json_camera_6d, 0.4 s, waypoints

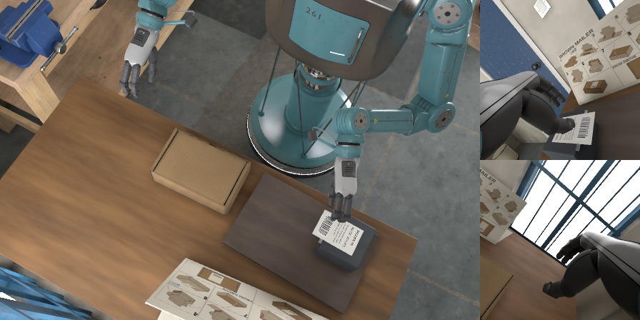R -234 -182 1095, -10 68 73, -46 62 -64, 53, tips 15 13 124, 21 81 125, 4 81 125. L 234 123 1132, -12 78 61, -5 -62 78, 36, tips 15 -21 124, 21 -72 126, 4 -72 125. Base. Camera 1252, 3 -38 -92
{"right": {"position": [-0.234, -0.182, 1.095], "rotation": [0.885, 0.395, -0.248, -0.455, 0.616, -0.642], "gripper": 0.053, "thumb": [0.015, 0.013, 0.124], "index": [0.021, 0.081, 0.125], "middle": [0.004, 0.081, 0.125]}, "left": {"position": [0.234, 0.123, 1.132], "rotation": [-0.991, -0.063, -0.120, -0.055, -0.623, 0.781], "gripper": 0.036, "thumb": [0.015, -0.021, 0.124], "index": [0.021, -0.072, 0.126], "middle": [0.004, -0.072, 0.125]}, "base": [0.000, 0.000, 0.000]}

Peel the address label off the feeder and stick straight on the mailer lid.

{"right": {"position": [-0.234, -0.182, 1.095], "rotation": [0.885, 0.395, -0.248, -0.455, 0.616, -0.643], "gripper": 0.054, "thumb": [0.015, 0.012, 0.124], "index": [0.021, 0.081, 0.125], "middle": [0.004, 0.080, 0.125]}, "left": {"position": [0.230, 0.089, 1.140], "rotation": [-0.966, 0.223, -0.129, -0.206, -0.365, 0.908], "gripper": 0.033, "thumb": [0.015, -0.023, 0.124], "index": [0.021, -0.071, 0.125], "middle": [0.004, -0.071, 0.125]}, "base": [0.000, 0.000, 0.000]}
